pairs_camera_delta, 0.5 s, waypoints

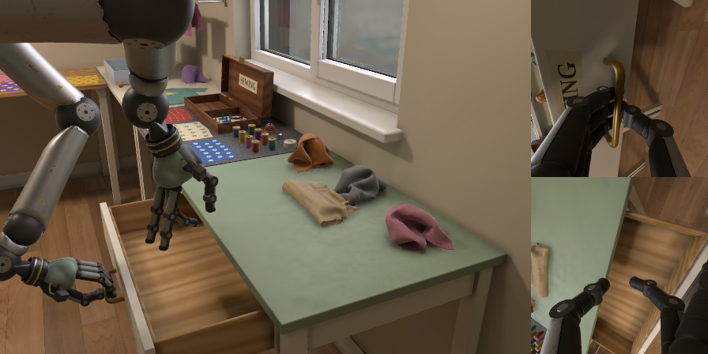R -125 68 927, 32 80 50, -66 57 -49, 26, tips 0 -23 145, 23 102 129, 0 21 147, -23 103 129. L -363 259 1110, 77 36 53, -49 86 12, 0, tips 0 3 143, 23 -3 145, 0 -5 146, -23 -3 145. Base. Camera 1327, -1 -92 -39

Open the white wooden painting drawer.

R: position x=+0 y=+0 z=+0 rotation rx=+0.0 ry=+0.0 rz=-0.1 grip=+1 thumb thumb_x=+0 thumb_y=+0 thumb_z=+0 index index_x=+0 index_y=+0 index_z=+0 middle middle_x=+0 middle_y=+0 middle_z=+0 ring ring_x=+0 ring_y=+0 ring_z=+0 | L: position x=-29 y=+3 z=-15 rotation rx=-0.3 ry=-0.2 rz=+0.4 thumb thumb_x=+0 thumb_y=-18 thumb_z=-11 index index_x=+0 index_y=+9 index_z=-5 middle middle_x=+0 middle_y=+10 middle_z=-5 ring ring_x=+0 ring_y=+8 ring_z=-4 | base forward=+0 left=+0 turn_left=+0.0
